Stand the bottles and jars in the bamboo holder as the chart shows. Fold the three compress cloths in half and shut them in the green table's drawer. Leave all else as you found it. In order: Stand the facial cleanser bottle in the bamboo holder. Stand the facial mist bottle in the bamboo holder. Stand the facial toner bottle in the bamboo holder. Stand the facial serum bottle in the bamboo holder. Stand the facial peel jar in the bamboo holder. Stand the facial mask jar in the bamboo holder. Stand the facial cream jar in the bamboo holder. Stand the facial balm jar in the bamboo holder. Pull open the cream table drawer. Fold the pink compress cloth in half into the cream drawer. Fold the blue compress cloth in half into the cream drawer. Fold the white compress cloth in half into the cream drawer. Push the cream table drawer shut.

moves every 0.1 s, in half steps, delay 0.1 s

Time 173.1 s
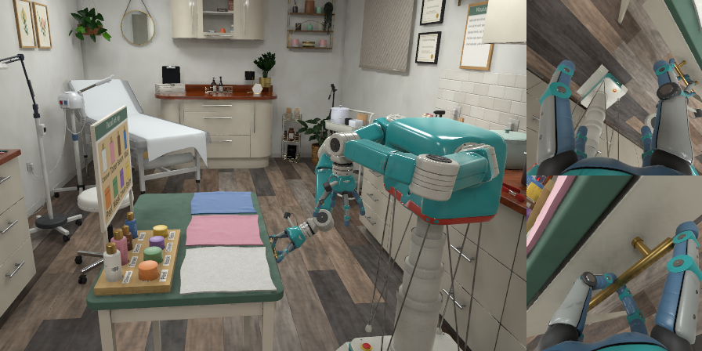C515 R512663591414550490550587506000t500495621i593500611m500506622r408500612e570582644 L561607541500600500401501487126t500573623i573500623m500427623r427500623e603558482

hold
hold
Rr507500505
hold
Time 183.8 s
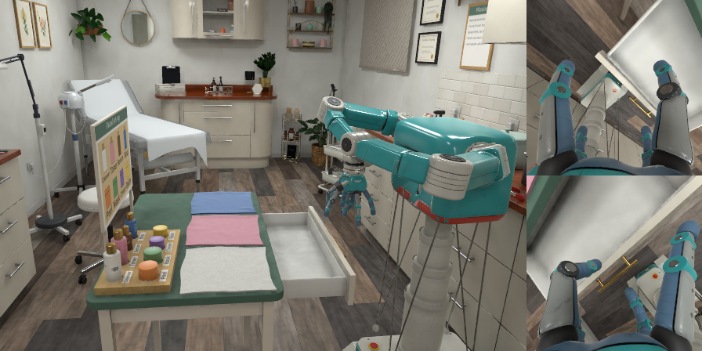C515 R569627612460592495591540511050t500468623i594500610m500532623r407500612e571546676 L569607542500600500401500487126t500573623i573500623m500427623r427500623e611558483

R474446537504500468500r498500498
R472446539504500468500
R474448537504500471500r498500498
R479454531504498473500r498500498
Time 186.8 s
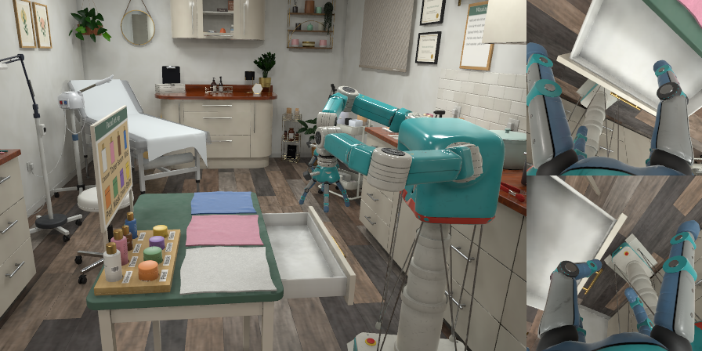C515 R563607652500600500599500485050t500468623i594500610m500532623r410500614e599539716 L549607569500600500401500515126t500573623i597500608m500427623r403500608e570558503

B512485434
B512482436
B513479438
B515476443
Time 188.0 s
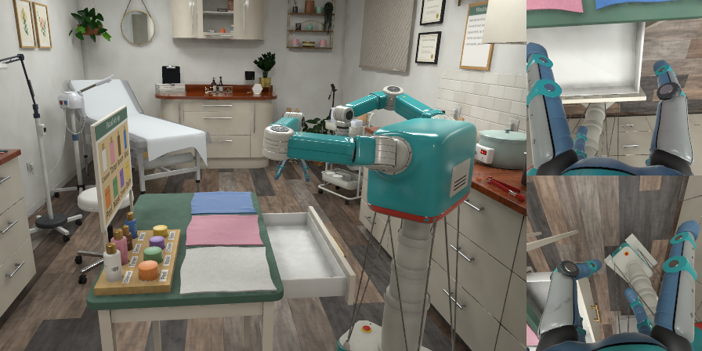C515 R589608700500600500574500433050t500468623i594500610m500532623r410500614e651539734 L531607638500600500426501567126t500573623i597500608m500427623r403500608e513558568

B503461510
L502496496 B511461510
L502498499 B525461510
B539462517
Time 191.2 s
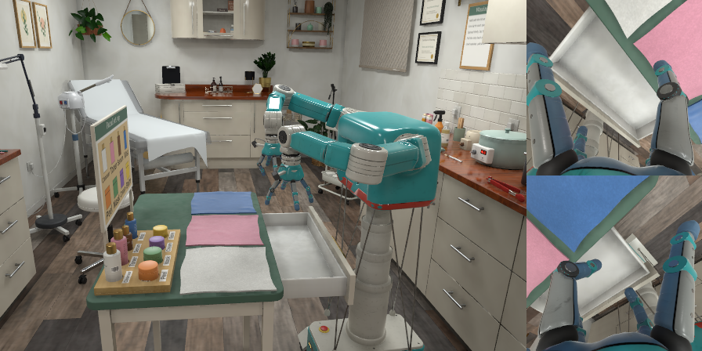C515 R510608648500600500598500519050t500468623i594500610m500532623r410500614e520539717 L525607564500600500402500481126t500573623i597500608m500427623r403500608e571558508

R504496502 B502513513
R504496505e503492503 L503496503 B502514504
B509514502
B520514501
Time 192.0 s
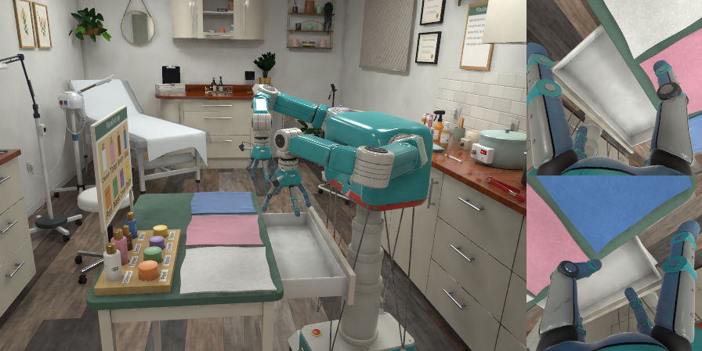C515 R499608637501600500596499527050t500468623i594500610m500532623r410500614e505538707 L521608555501600500404501473126t500573623i597500608m500427623r403500608e572558503

hold
hold
hold
hold
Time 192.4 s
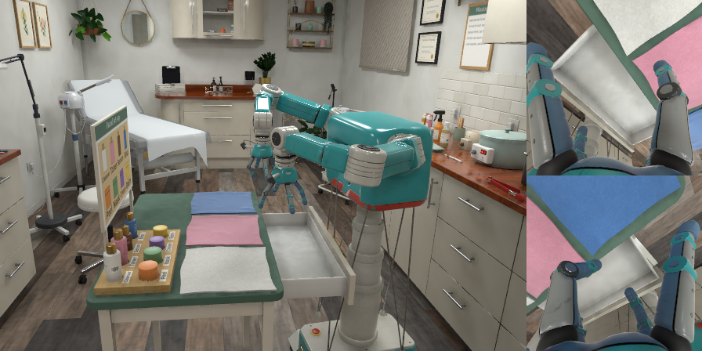C515 R500608640500600500597500524050t500468623i594500610m500532623r410500614e508538710 L519607557500600500403500476126t500573623i597500608m500427623r403500608e568558504

hold
hold
hold
hold
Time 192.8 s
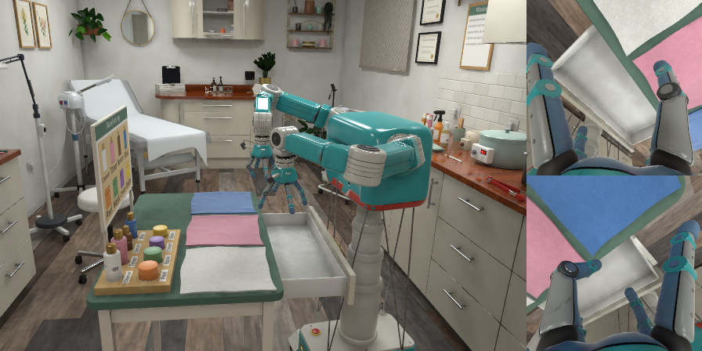C515 R500608640500600500597500524050t500468623i594500610m500532623r410500614e508538710 L519607557500600500403500476126t500573623i597500608m500427623r403500608e568558504

R499498498 L498498501t500492500m500508500 B500500500
R494500492 L490502501t500488500m500512500
R488504486500502500500 L482504500500502500500t500488500m500512500
R480508483500504500500 L473508502500504500500t500491499m500511499
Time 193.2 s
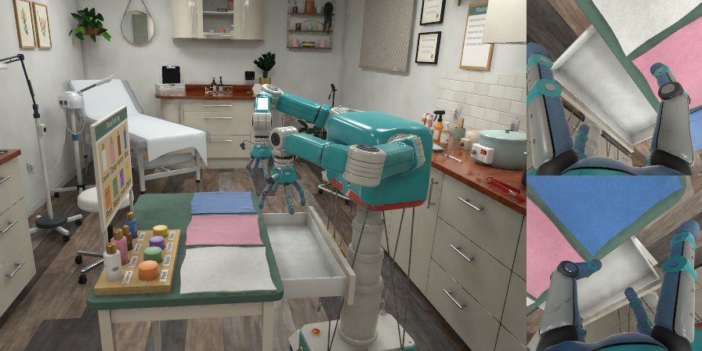C515 R500608640500600500597500524050t500468623i594500610m500532623r410500614e508538710 L518607557500600500403500476119t500566624i597500608m500434624r403500608e567558504

R474512478500504500500 L463510502500504500500t500493500m500511500
R470512473500504500500 L456512503500504500500t500495500m500511500
R468512472500506500500 L453514503500506500500t500495500m500512500
R468514472500506500500 L453514500500506503500t500494500m500512500
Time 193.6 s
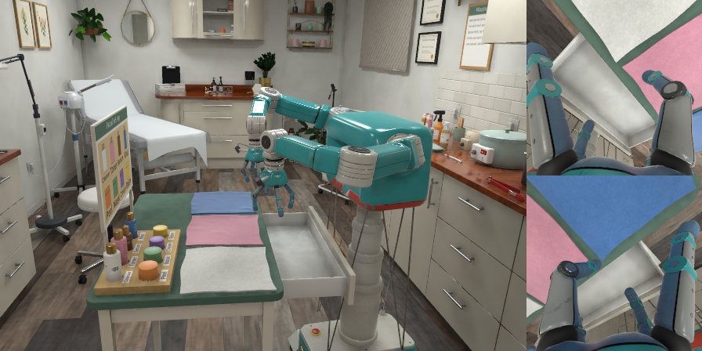C515 R493611634501600500598499520050t500468623i594500610m500532623r410500614e506543703 L509611558501600500402501479093t500555623i597500608m500449623r403500608e561561509

R468514472498506501500 L453512500500504503500t500493500m500512500
R467514470500506503500 L454512502500504500500t500492500m500512500
R467514470 L454514504500506500500t500492500m500511500
R466514471500504500500e501512460 L453514503500506503500t500492500m500505500
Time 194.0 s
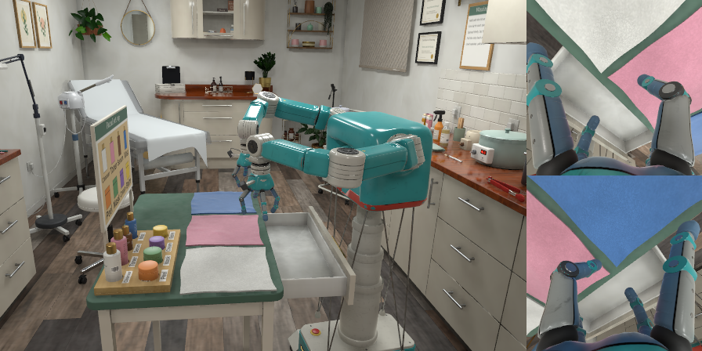C515 R486614629500600500599500517050t500468623i594500610m500532623r410500614e505546697 L500614558501600500402501483075t500548623i597500608m500460623r403500608e557563513

R468512472500506500500e502514462 L453514503500504503500t500490500m500505500
R468510472498506501500e501520460 L453512503500504500500t500488500
R468514472498506501500e501524457 L453514503500506500500t500494499i499500501m500511497r501500501
R468516472 L454514502t500498500i499500500m500501500r501500500
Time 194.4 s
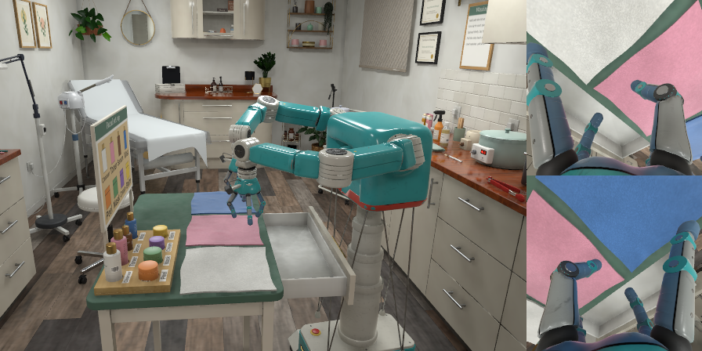C515 R478618622500600500599500512050t500468623i594500610m500532623r410500614e505551686 L488618558501600500401501487054t500535623i597500608m500468623r403500608e549565523

R473518473500504500500 L457516502500504503500t500494499m500507498
R475522477500504500500 L460520502500504503500t500498500m500496501
R478526480 L466526503498504501500t500498500i502500498
R480530483500502503500 L470530502i502500498r498500498
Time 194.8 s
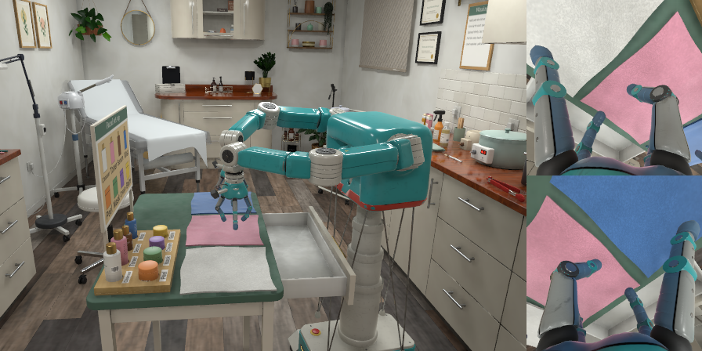C515 R472623617501600500600499509050t500468623i594500610m500532623r410500614e506557677 L478622559500600500400500490046t500531623i593500612m500472622r407500612e545567531

R484534487 L477536501i502500498r498500498
R488536489500502500500 L483540501r498500498
R492536491 L487538500501502502500i502500498r496500496
R495530494 L490530501i504500496
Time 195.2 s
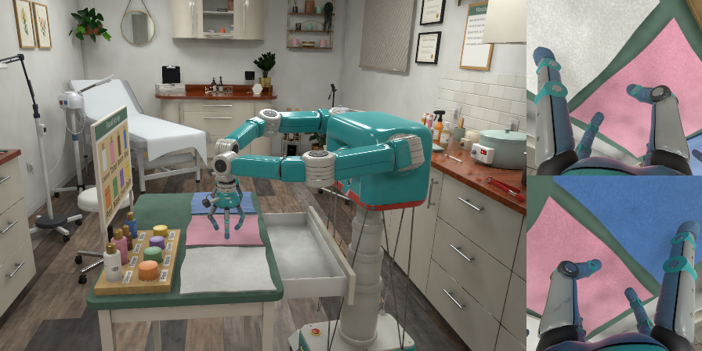C515 R468631614501600500600499508050t500468623i594500610m500532623r410500614e508564672 L473631559500600500400500491050t500532623i592500612m500469623r409500613e542572537

R496520495 L496520501500500500500
R499510498 L498512501
R502504499
hold
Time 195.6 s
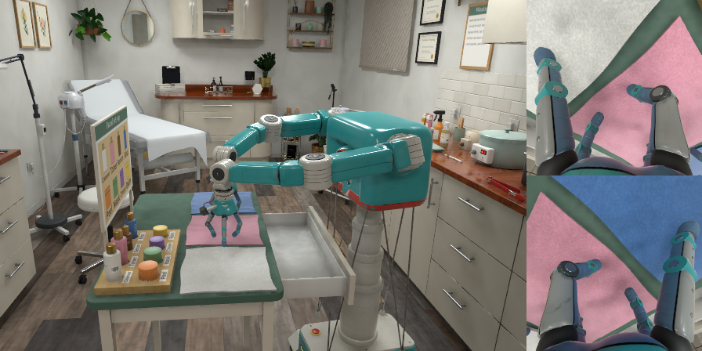C515 R467635613500600500600500508050t500468623i594500610m500532623r410500614e509566670 L472635559500600500400500492050t500532623i592500612m500469623r408500612e542574539

hold
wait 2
L500500500
R501500502 L500502500
R501504502 L503504500
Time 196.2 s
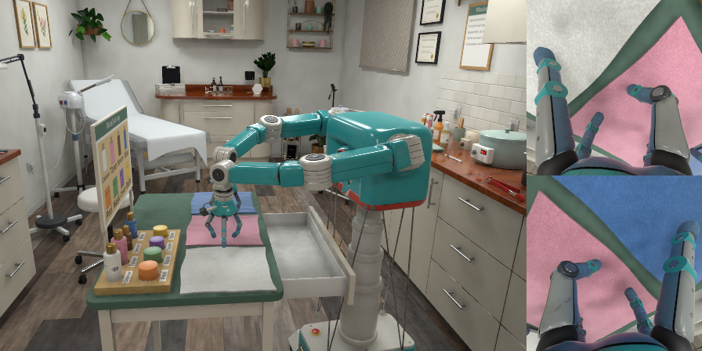C515 R467636613500600500600500508050t500468623i594500610m500532623r410500614e509566670 L472636559500600500400500492050t500532623i592500612m500469623r408500612e542574539

R503506500 L503506500
R502504499 L503506500
R500504500 L501506502
R501504502 L501504502
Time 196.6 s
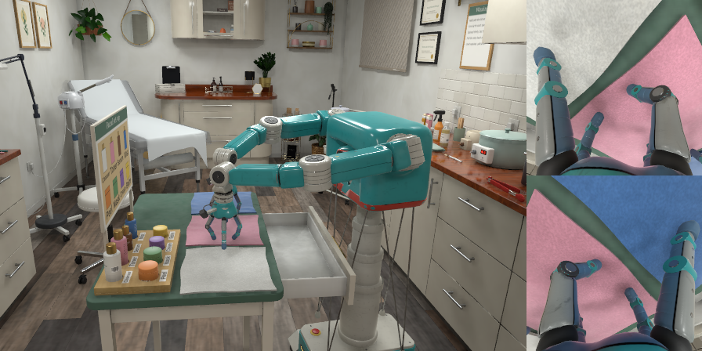C515 R467637613500600500600500508050t500468623i594500610m500532623r410500614e509568669 L472638559500600500400500492050t500532623i592500612m500469623r408500612e542575540

R503504500 L501504502
R503504500 L503506500
R503506500 L503506500
R503506500 L501504502
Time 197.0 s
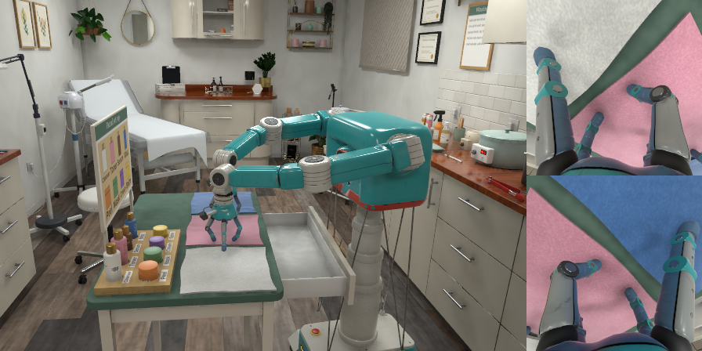C515 R467639613500600500600500508050t500468623i594500610m500531623r410500614e509569669 L472639559500600500400500492050t500532623i592500612m500469623r408500612e542576540

L500506500
Rt500501500m500501500 L500506500
L503506500
R500504500
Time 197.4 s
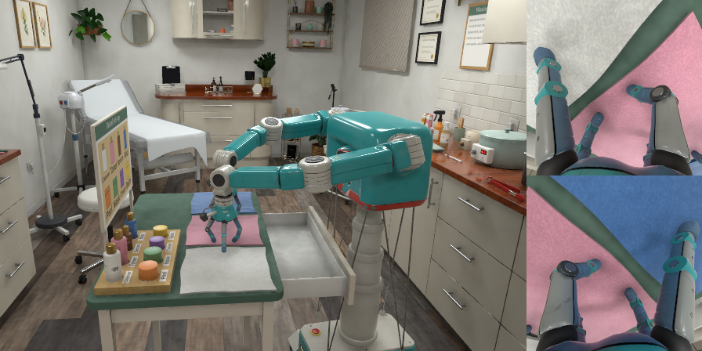C515 R467639613500600500600500508050t500467623i594500610m500531623r410500614e510569669 L472640559500600500400500492050t500531623i592500612m500468623r408500612e542576540

Rt500502500 Lt500501501m500500501
hold
hold
Rt500506500i502500498m500496501r493500494 Lt500495500m500504500
hold
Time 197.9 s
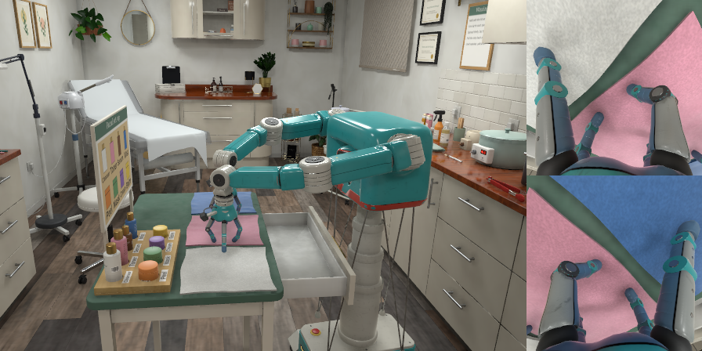C515 R467639613500600500600500508050t500468623i594500610m500532623r410500614e510569669 L472640559500600500400500492049t500531623i592500612m500469623r408500612e542576540

R503506500r494500495 Lt500495500m500505500
R503506500t500500499m500494500 L503504500t500499499
hold
R500504500m500494499 Lt500493498m500508498
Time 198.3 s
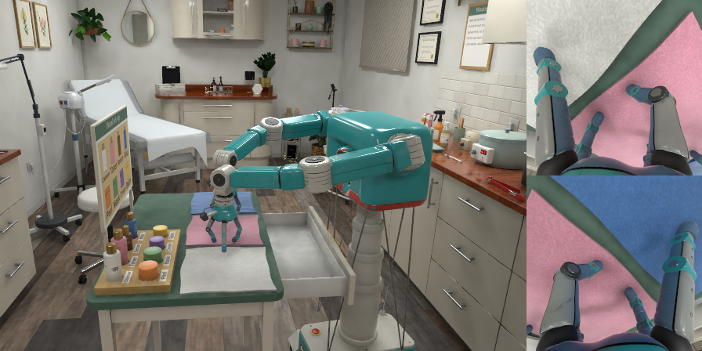C515 R467639613500600500600500508048t500470624i594500611m500531624r405500609e510569669 L472640559500600500400500492049t500531624i592500612m500469623r408500612e542576540

R500504500t500512497i501500499m500486496r501500500 L500506500t500482494i502500498m500521492r498500499
Rt500521492i499500501m500474488r503500503 Lt500474489i499500501m500532483r501500501
Rt500527487i496500503m500465480r505500504 Lt500476488i497500503m500533482r504500503
Rt500521490i495500504m500471483r505500504 Lt500484492i496500503m500522488r506500504
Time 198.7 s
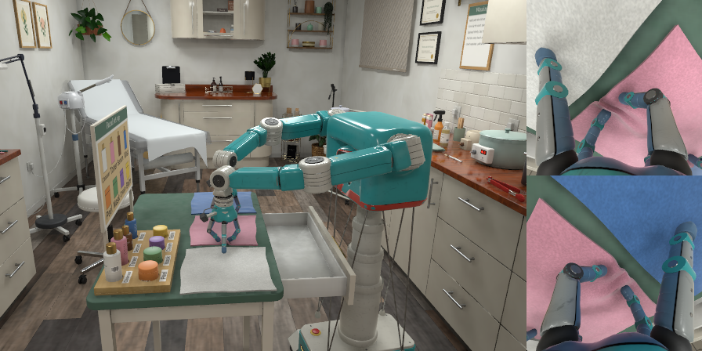C515 R467639613500600500600500508020t500482619i593500612m500516618r406500610e510569669 L472641559500600500400500492010t500513617i591500613m500490615r408500612e542576541

R503498500i494500504m500484492r505500504 Lt500490496i496500503m500513494r506500504
R503500500t500510497i494500504r505500504 L503500500i496500503r506500504
R501502502t500511495m500485492r505500504 Lt500487494m500515491r506500504
R501504502t500515493i494500503m500482490r506500504 L503504500t500484492m500518489
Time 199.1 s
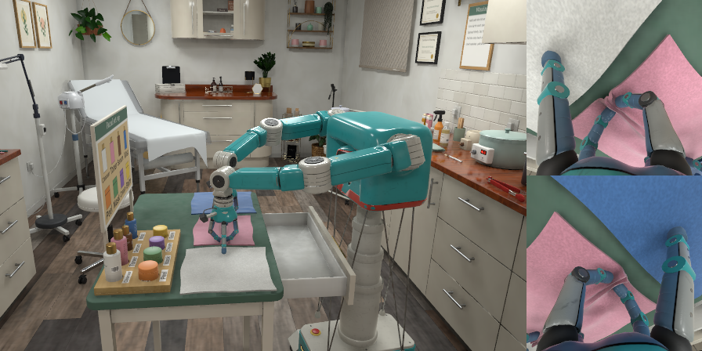C515 R467640613500600500600500508004t500489618i585500617m500507615r411500614e510569669 L472641559500600500400500492004t500511618i586500617m500493615r414500616e542576541

R501504502t500517492i494500503m500481489r506500504 Lt500483492m500519489r506500503
Rt500518491i494500503m500480488 Lt500482491m500520488r506500503
Rt500518489i494500503m500478486r505500503 Lt500482490m500521487
Rt500519489i494500503m500477485r505500503 Lt500481488m500522485r506500503
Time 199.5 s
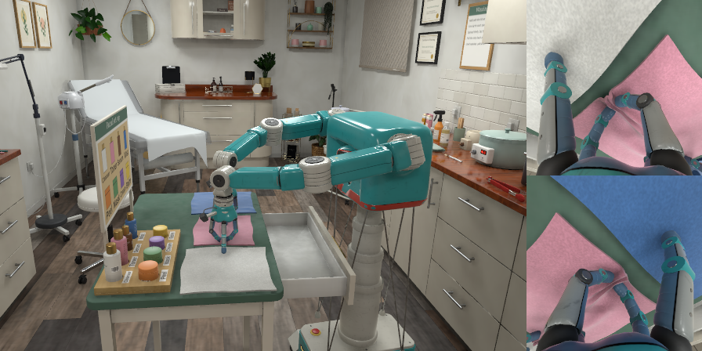C515 R467639613500600500600500508003t500491620i580500620m500507618r415500617e510569669 L472640559499600500400499492003t500509620i585500618m500493618r418500618e542576541

Rt500519488m500476484 Lt500481488m500523484r506500503
Rr504500502 Lm500523483r506500503
R503506500m500476482 L503508497t500481487
Rt500519487r503500502 L503508497
R503506500r504500502 L504508499r504500502
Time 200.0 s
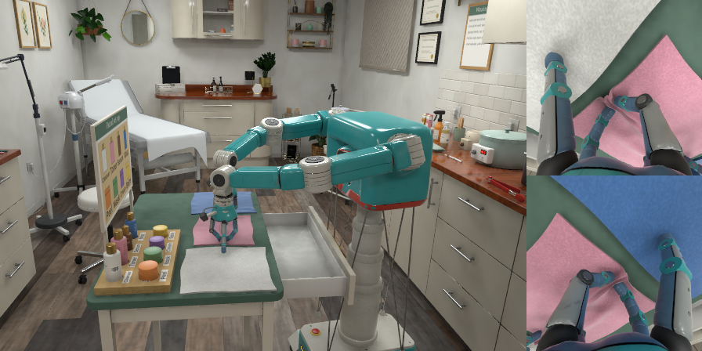C515 R467639613500600500600500508003t500492621i576500621m500508619r419500620e510569669 L472640559499600500400499492003t500509621i585500618m500493619r421500620e542576541

L504506499
Rr501500501
R501504502r501500500
Rm500475481
Rr499500499
Rr502500500 L504504499
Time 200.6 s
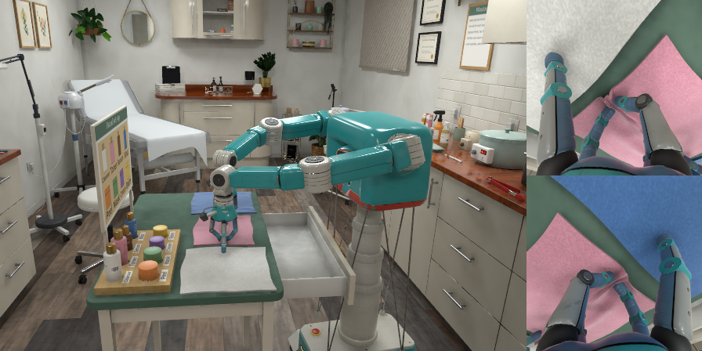C515 R467639613500600500600500508003t500492621i576500622m500508619r421500621e510569669 L472640559499600500400499492003t500509621i585500618m500493619r422500620e542576540

R503504500r503500501
L502506499
hold
L504506499
Lm500524482
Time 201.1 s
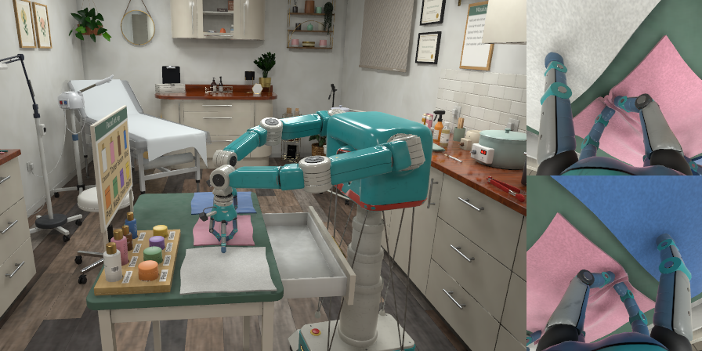C515 R467639613500600500600500508003t500492621i576500622m500508619r423500621e510569669 L472640559500600500400500492003t500509621i585500618m500493619r422500621e542576540

hold
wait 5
R503500500 L504502499
R503496500 L504498499
R501490502 L504490499
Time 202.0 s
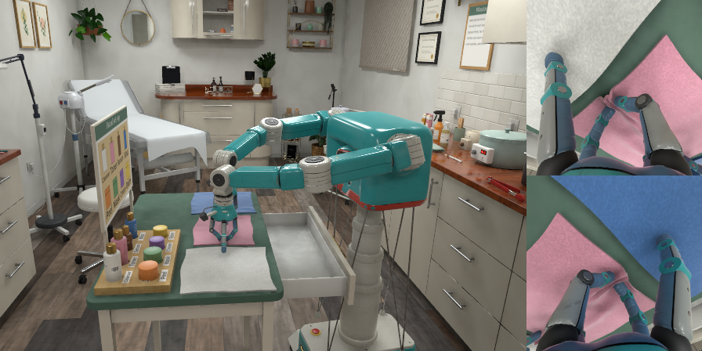C515 R467639613500600500600500508003t500492621i576500622m500508619r423500621e510569669 L472639559500600500400500492003t500509621i585500618m500493619r422500621e542576540

R501482502 L503484500
R501474502 L502474499
R501468502 L502468499
R503464500 L502464499
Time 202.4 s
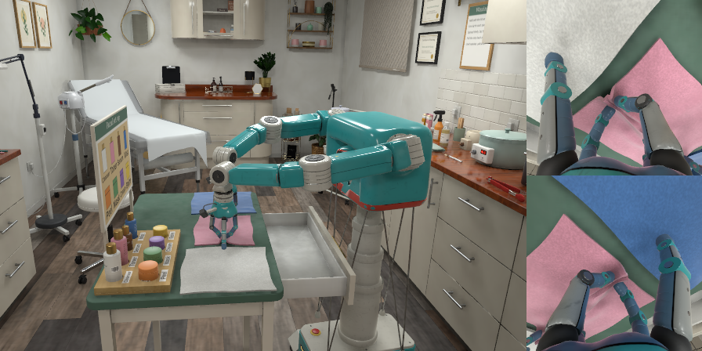C515 R467634613500600500600500508003t500492621i575500622m500508620r424500621e509566670 L472635559500600500400500492003t500509621i585500618m500493619r424500621e542573539

R503462500 L503462500
R501458502 L501458502
R503456503 L501456502
R501456502 L503456500
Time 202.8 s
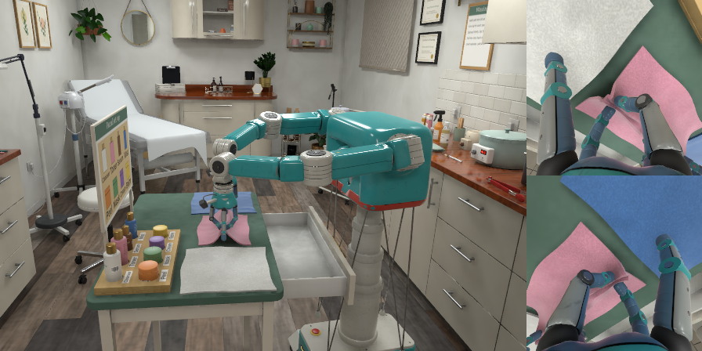C515 R467627613500600500600500508003t500492621i575500622m500508620r424500621e509563671 L472628559500600500400500492003t500509621i585500618m500493619r424500622e542570538

R503456500 L502456499
R503456500 L502456499
R501456502 L501454502
R501460502e501474502 L503458500
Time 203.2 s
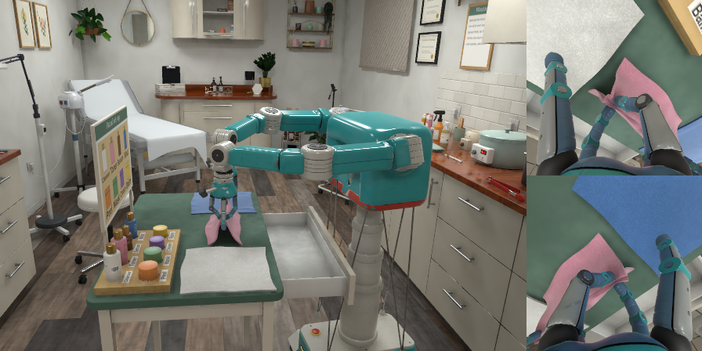C515 R467617613500600500600500508003t500492621i575500622m500508620r424500621e508557672 L472618559500600500400500492003t500509621i585500618m500493619r424500622e542564538

R501464502 L503464500
R501470502 L503470500
R501476502t500519486 L503476500
R503482500 L500482500
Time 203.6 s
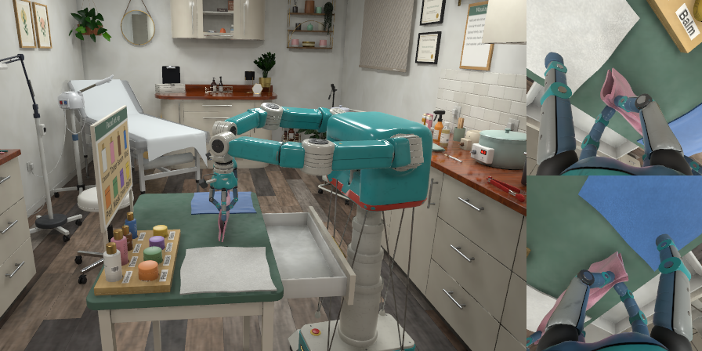C515 R467612613500600500600500508003t500492621i575500622m500508620r424500621e509554672 L472613559500600500400500491003t500509621i585500618m500493619r424500622e542562538

R503486500 L502486499
hold
R501496502
hold
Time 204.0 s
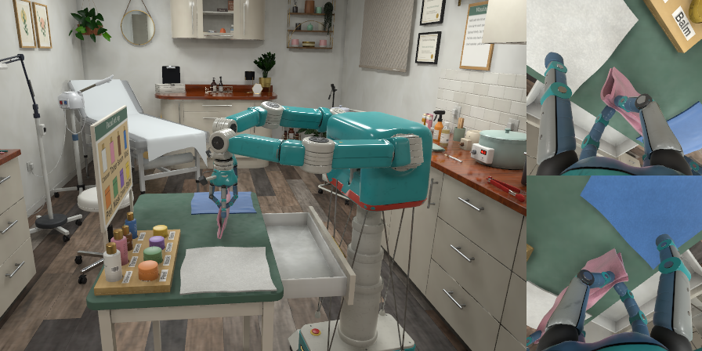C515 R467610613500600500600500508003t500492621i575500622m500508620r424500621e509552672 L472611559500600500400500491003t500509621i585500618m500493619r424500622e542560538

hold
hold
hold
hold
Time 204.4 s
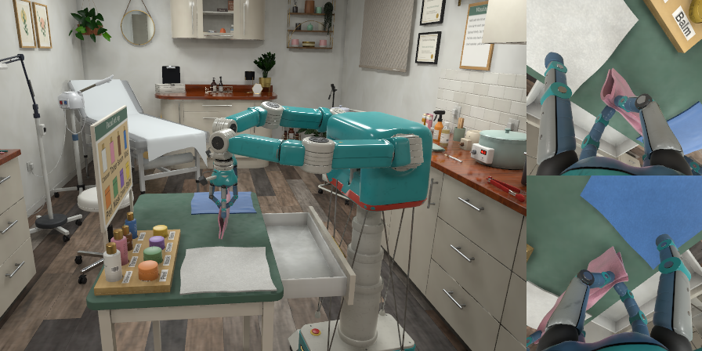C515 R467610613500600500600500508003t500492621i575500622m500508620r424500621e509552672 L472611559500600500400500491003t500509621i585500618m500493619r424500622e542560538

hold
hold
hold
hold
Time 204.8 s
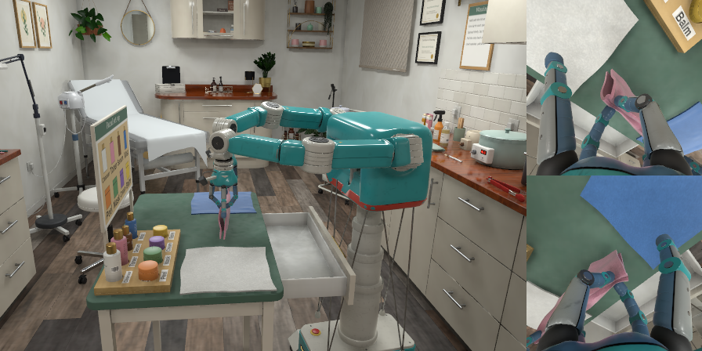C515 R467610613500600500600500508003t500492621i575500622m500508620r424500621e509553672 L472611559500600500400500491003t500509621i585500618m500493619r424500622e542560538

hold
hold
hold
hold
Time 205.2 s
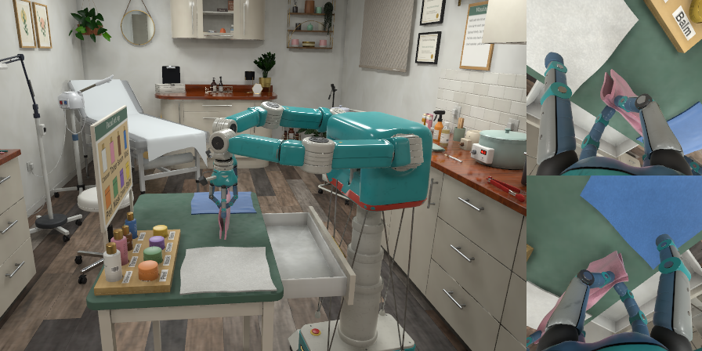C515 R467610613500600500600500508003t500492621i575500622m500508620r424500621e509553672 L472611559500600500400500491003t500509621i585500618m500493619r424500622e542560538

hold
hold
hold
hold
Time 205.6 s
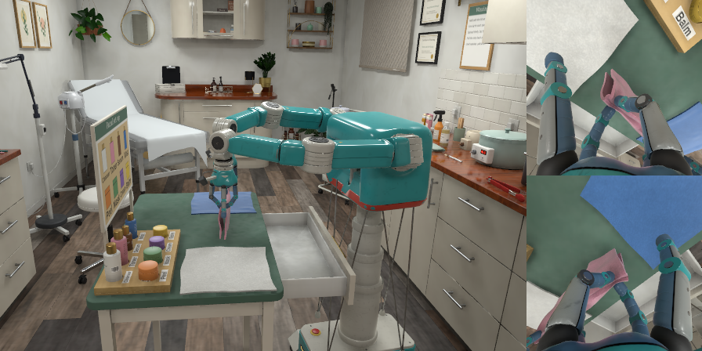C515 R467610613500600500600500508003t500492621i575500622m500508620r424500621e509553672 L472611559500600500400500491003t500509621i585500618m500493619r424500622e542560538

hold
hold
hold
hold
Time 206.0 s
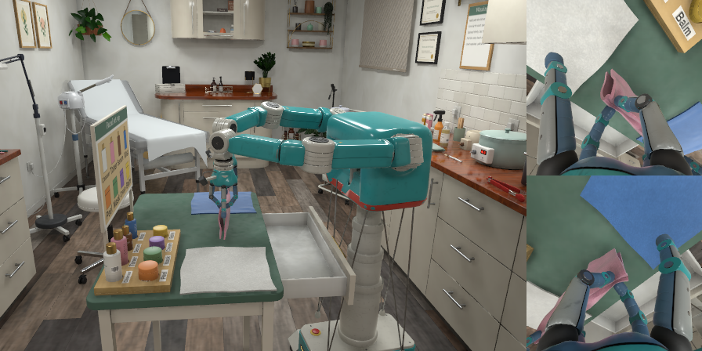C515 R467610613500600500600500508003t500492621i575500622m500508620r424500621e509553672 L472611559500600500400500491003t500509621i585500618m500493619r424500622e542560538

hold
hold
hold
hold
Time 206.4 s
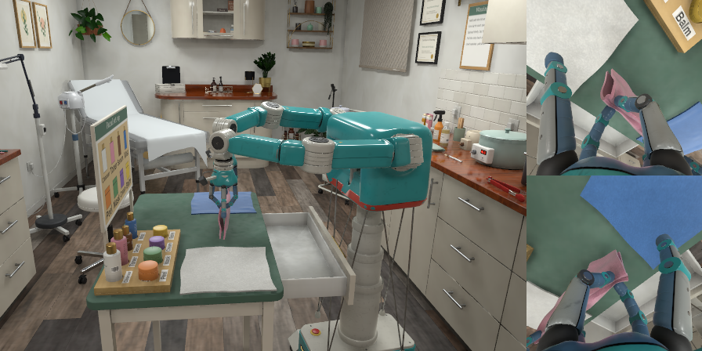C515 R467610613500600500600500508003t500492621i575500622m500508620r424500621e509553672 L472611559500600500400500491003t500509621i585500618m500493619r424500622e542560538

hold
hold
hold
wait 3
R510496502500500503500 L508496501
